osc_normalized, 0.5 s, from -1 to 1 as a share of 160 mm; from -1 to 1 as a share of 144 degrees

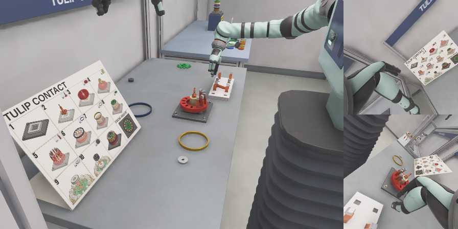R 407 -436 126, 0 1 -100, 26 96 1, 7, tips 13 26 105, 13 53 106, 5 37 62. L 466 276 500, 0 0 -100, -99 -14 0, 81, tips 13 10 103, 18 -89 104, 3 -89 105. Base. Camera 266 684 563, 25 -82 -51, -95 -30 1

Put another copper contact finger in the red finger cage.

[-0.048, -0.279, -0.231, -0.002, -0.001, 0.094, 0.84, 0.000, 0.000, 0.000, 0.000, 0.000, 0.000, 0.000, 0.000, 0.000, 0.003, -0.002, -0.001, 0.000, 0.000, 0.000, -1.00, 0.000, 0.000, 0.000, 0.000, 0.000, 0.000, 0.000, 0.000, 0.000, 0.000, 0.000, 0.000]
